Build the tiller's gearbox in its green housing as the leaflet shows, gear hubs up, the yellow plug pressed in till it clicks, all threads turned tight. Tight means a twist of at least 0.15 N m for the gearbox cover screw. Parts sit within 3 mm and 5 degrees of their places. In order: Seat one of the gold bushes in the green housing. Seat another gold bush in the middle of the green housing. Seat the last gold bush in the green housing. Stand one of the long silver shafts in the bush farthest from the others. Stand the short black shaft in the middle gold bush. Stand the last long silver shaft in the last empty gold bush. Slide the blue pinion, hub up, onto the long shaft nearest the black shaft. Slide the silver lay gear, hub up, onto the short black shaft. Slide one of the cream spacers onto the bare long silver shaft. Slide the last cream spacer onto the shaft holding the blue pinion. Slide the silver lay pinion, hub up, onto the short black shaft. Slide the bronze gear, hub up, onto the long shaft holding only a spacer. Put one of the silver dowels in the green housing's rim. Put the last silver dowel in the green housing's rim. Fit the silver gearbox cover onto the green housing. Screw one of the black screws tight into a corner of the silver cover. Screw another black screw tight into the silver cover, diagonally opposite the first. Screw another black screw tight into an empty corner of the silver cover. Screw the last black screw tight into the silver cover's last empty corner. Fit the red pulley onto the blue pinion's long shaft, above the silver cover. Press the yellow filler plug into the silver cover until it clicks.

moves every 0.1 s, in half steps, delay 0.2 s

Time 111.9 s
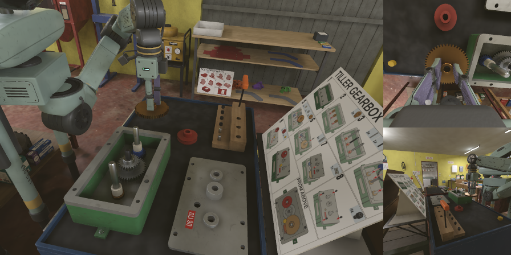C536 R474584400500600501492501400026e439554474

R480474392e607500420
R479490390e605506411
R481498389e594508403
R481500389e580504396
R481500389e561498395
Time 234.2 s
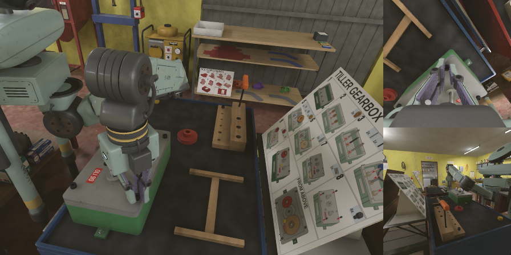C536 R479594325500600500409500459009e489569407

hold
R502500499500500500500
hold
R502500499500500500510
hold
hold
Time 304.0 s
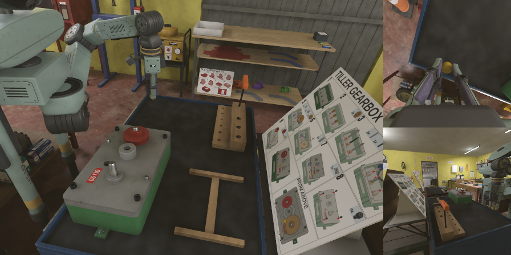C536 R469601446500600501527501404022e393569489

R487466394e601498500
R487466394e605490489
R487466396e593474476
R487466396e587462463
R487466396e590462456
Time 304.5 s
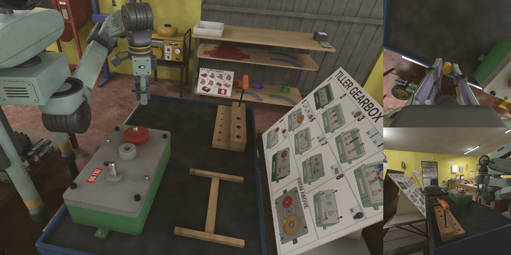C536 R465592419500600501527501404022e415565488

R487466394e578452444
R487466394e574450437
R487466394e585462430
R486472392e601478422
R486482390e613492410
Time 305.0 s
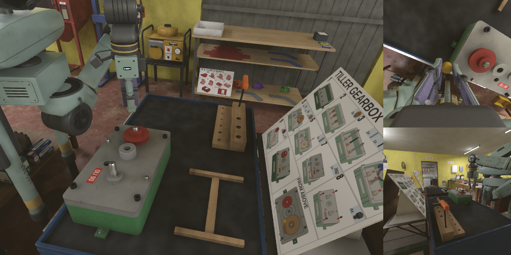C536 R462583392500600501527501404021e436553475

R486494392e613502402
R486502390e605506394
R488510390e589508390
R488516398e572512394
R491532426e565530417
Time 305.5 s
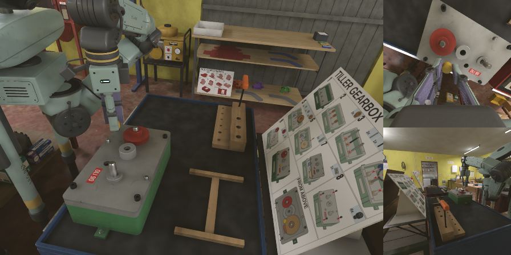C536 R458580364500600501527501404021e463550451

R496544453e558546445
R501544479e540542473
R500532494
R500516500
R500506500
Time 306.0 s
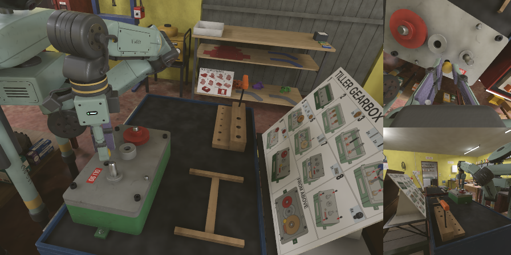C536 R456588350500600500527500404021e479557432

hold
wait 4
R500506500499500498500
R500512500
R500514500
R500510500
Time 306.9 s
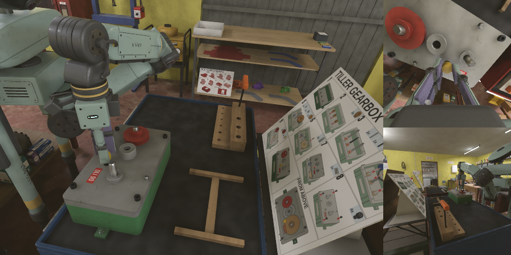C536 R456590350500600500527500404021e479558432

R500506500
R500506500
hold
hold
hold
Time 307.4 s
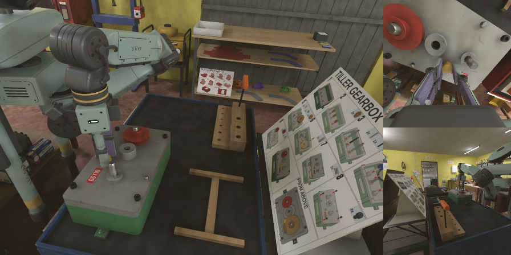C536 R456593350501600500527499404021e480559432

R500506500
R500512500
R500514500
R500514500
R500514500
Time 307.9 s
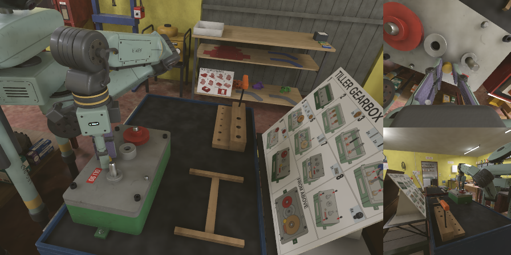C536 R456594350501600500527499404021e480560433

hold
hold
R500508500
R500504500
R500500500
R500496500
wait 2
R500494500500500500510
R500494500500500500509
hold
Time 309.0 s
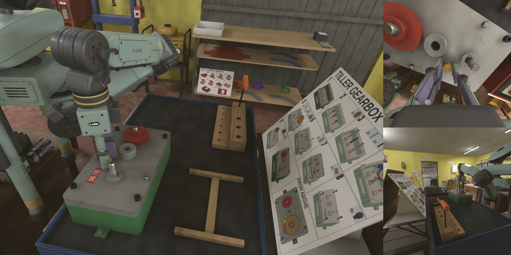C536 R456594350501600500527499404022e480560433

hold
R500492500
R500472500
R492450500
R478432504
